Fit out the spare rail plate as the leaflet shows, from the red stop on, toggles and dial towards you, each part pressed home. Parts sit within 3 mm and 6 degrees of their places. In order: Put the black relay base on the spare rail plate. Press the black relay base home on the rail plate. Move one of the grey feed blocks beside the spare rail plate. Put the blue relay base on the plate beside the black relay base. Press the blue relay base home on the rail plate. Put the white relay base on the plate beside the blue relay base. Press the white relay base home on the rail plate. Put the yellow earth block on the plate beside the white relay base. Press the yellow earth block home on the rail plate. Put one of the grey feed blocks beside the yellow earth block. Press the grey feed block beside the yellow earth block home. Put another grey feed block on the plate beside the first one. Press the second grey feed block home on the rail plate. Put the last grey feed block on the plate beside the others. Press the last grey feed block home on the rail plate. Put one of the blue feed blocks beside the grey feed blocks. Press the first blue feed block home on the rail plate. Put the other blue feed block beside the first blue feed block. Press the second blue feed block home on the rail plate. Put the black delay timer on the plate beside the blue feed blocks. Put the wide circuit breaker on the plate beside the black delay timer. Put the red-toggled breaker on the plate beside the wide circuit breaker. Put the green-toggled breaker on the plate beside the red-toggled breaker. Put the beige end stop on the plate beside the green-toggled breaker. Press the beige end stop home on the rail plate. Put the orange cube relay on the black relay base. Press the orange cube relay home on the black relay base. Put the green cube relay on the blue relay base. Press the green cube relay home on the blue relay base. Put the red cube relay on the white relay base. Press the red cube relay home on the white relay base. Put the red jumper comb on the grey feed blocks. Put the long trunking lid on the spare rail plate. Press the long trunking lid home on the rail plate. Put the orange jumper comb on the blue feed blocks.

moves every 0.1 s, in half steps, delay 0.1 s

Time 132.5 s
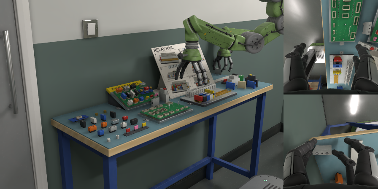C517 R643622812500600500560500420071t518457647i518543647m482509646r482438647e689551750 L557592619500600500434500575126t518574647i518426647m482426647r482574647e630550634

Rr500505500
Rm500497500r500505500
Rm500496499r500506500
Rm500494498r500507500
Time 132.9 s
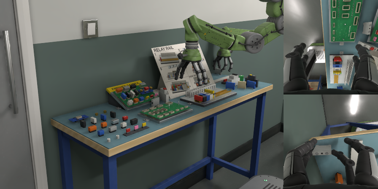C517 R643622812500600500560500420071t518457647i518543647m482508646r482441647e689551750 L557592619500600500434500575126t518574647i518426647m482426647r482574647e630550634

Rm500492497r500508500
Rm500491496r500509500
R501496496m500490495r500511501
R500486486
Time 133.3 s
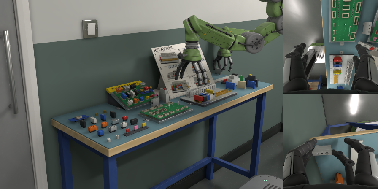C517 R643622812500600500560500420071t518457647i518543647m482507646r482442646e689551750 L557592619500600500434500575126t518574647i518426647m482426647r482574647e630550634

R498470473
R493448446
R489430421
R484434397499498501500
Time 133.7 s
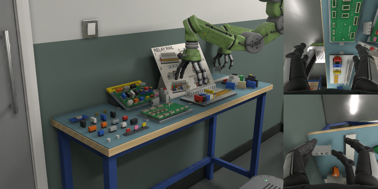C517 R642615804500600500560500420071t518457647i518543647m482507646r482441646e691553746 L557592619500600500434500575126t518574647i518426647m482426647r482574647e630550634

R482452385
R479476379499496499500
R478492378
R477500379
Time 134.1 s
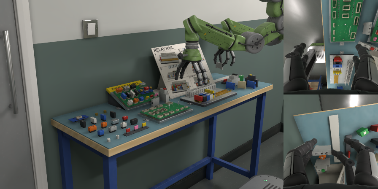C517 R638606781500600501562501421071t518457647i518543647m482507646r482441646e695556732 L558592619500600500434500575126t518574647i518426647m482426647r482574647e630550634

R477500379497498500500
R477500379497496500500
R475500380
R474500382497498500500
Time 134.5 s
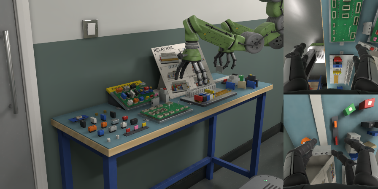C517 R632606757500600501563501422071t518457647i518543647m482507646r482441646e698559721 L557592619500600500434500575126t518574647i518426647m482426647r482574647e630550634

R472500381497498500500
R471502382
R468500382497498500500
R467500384497496500500
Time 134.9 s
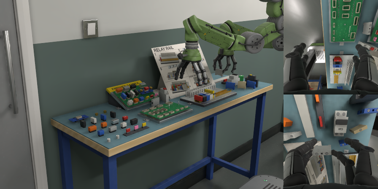C517 R626606732500600501564500423071t518457647i518543647m482507646r482441646e699561714 L557592619500600500434500575126t518574647i518426647m482426647r482574647e630550634

R465500382
R464498384
R463498385499498501500
R461498387
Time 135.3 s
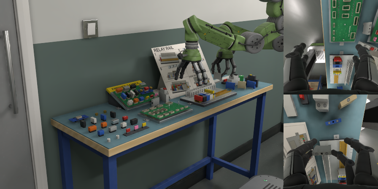C517 R619606708501600500565500424071t518457647i518543647m482507646r482441646e694561708 L557592619500600500434500575126t518574647i518426647m482426647r482574647e630550635

R460500385499496501500
R458504387
R460510388
R462524398497498500500
